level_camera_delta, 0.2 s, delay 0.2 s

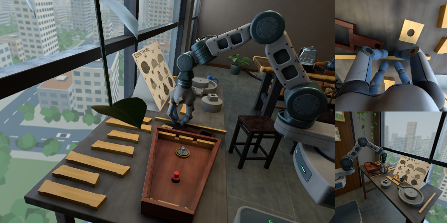R 98 454 806, 0 100 0, -54 0 84, 30, tips 0 -24 157, 24 0 158, 0 24 158, -25 0 157. Base. Camera 482, 5 46 89, 100 -10 0

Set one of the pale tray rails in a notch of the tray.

R500507500500500500501t500499500i500500500m500500500r500500500 B500500500
